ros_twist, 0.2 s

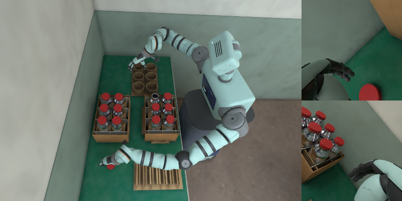R 507 -241 283, 0 0 -100, 100 3 0, 68, tips 13 -1 105, 20 79 106, 6 79 106. L 742 231 57, -1 0 -100, -100 4 1, 67, tips 12 1 105, 20 -79 105, 5 -79 106. Base. Camera 622 491 1086, -16 -52 -84, -98 20 6

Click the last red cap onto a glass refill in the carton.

right_twist: {linear: {x: 0.040, y: -0.218, z: 0.021}, angular: {x: -0.01, y: 0.02, z: -0.42}}
right_gripper: {position: 0.067}
right_thumb: {thumb_x: 0.000, thumb_y: 0.000, thumb_z: 0.000}
right_index: {index_x: 0.000, index_y: 0.000, index_z: 0.000}
right_middle: {middle_x: 0.000, middle_y: 0.000, middle_z: 0.000}
left_twist: {linear: {x: 0.008, y: -0.005, z: -0.051}, angular: {x: 0.00, y: 0.00, z: 0.00}}
left_gripper: {position: 0.067}
left_thumb: {thumb_x: 0.000, thumb_y: 0.000, thumb_z: 0.000}
left_index: {index_x: 0.000, index_y: 0.000, index_z: 0.000}
left_middle: {middle_x: 0.000, middle_y: 0.000, middle_z: 0.000}
cmd_vel: {linear: {x: 0.000, y: 0.000}, angular: {z: 0.00}}
